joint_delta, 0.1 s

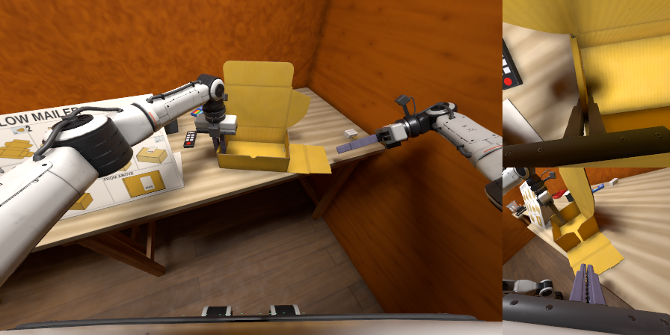R joints 71 43 -67 30 -51 91 -60, 589 -328 877, 12 81 -58, 71 -48 -52, 3. L joints 82 6 -85 39 82 -87 -152, 618 106 825, 0 0 -100, -10 -100 0, 9. Torso joints 317. Base. Head -1 49. Camera 147 -1 1283, 66 -1 -75, -1 -100 0

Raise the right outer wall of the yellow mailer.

R500496482466493508599503 L496502498507497505506495 B500500500
